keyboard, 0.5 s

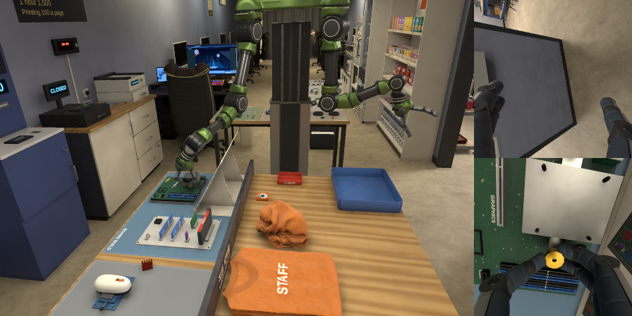R -293 752 1439, 1 100 1, 100 -1 8, 13, tips 0 -16 142, 12 14 145, -12 15 145. L 868 501 1477, 65 62 -44, -51 78 35, 126, tips 0 75 145, 12 -74 147, -12 -74 147. Base. Camera 1624, -2 39 92, 100 5 0

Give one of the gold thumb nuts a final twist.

R> w1 e30 x13 thumb 0 2 -1 index 0 -1 -1 middle 0 -2 -2
